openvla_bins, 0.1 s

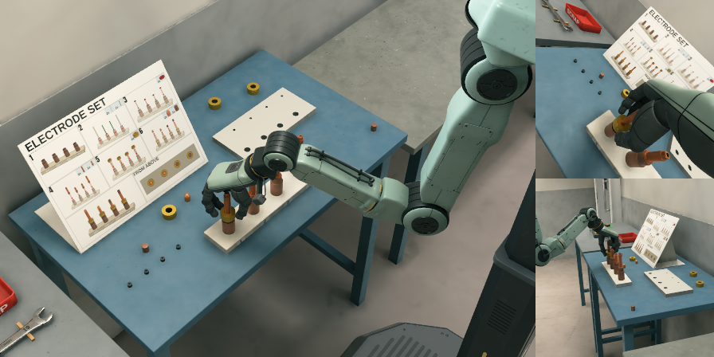R -95 77 1710, -1 68 74, -93 -28 24, 36, tips 16 28 148, 32 85 150, 7 80 149, -13 50 69. Base. Camera 1402, 0 -68 -74

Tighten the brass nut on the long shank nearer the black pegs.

128 128 128 128 128 128 96 128 128 128 128 127 129 128 128 128 128 127 130 128 128 128
